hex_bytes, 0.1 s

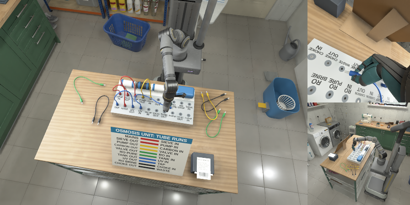R 116 1070 510, 22 90 38, -43 44 -79, 2, tips 13 29 104, 14 50 106, 6 38 53. Base. Camera 1191, 2 89 45, 100 -2 0

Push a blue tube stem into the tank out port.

7D78037D67E56FC8B9FFF80C802800800800800800800800800800800
